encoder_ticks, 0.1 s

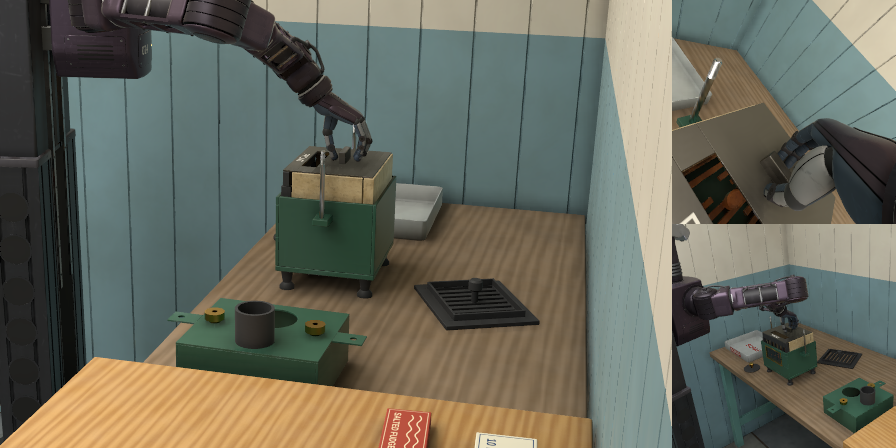R joints 96 46 -117 118 39 -60 88, 504 -127 235, 4 -1 -100, 100 8 4, 27, tips 13 19 105, 17 59 106, 3 60 106, -11 60 103, -23 62 92. Torso joints 711. Base. Camera 516 -1966 683, -1 95 -30, 100 2 3
3140,2569,711,3394,2496,1366,3047,27,13,19,105,17,59,106,3,60,106,-11,60,103,-23,62,92,711,0,0,2048

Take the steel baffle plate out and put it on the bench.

3139,2569,711,3394,2495,1365,3049,20,13,25,105,17,53,106,3,54,106,-11,54,103,-23,58,92,711,0,0,2048
